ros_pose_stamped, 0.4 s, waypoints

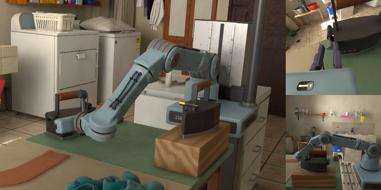R 663 -265 77, -25 -95 -17, -97 25 1, 23. Base. Camera 1660 542 467, -87 -45 -22, -47 88 6
pose: {position: {x: 0.6627, y: -0.2645, z: 0.0775}, orientation: {x: 0.472, y: -0.601, z: 0.392, w: 0.512}}
gripper: {position: 0.0235}
base: {forward: 0.0000, left: 0.0000, turn_left: 0.000}

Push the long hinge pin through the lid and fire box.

pose: {position: {x: 0.6686, y: -0.2489, z: 0.0777}, orientation: {x: 0.471, y: -0.602, z: 0.392, w: 0.512}}
base: {forward: 0.0001, left: -0.0002, turn_left: 0.000}
